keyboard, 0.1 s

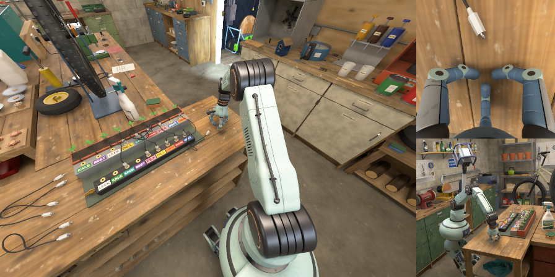R 61 627 598, -12 97 -22, -5 22 97, 24, tips 0 -21 132, 17 10 132, -17 10 131. Base. Camera 1510, 0 78 63, 100 0 0

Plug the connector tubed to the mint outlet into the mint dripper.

> d1 r6 z4
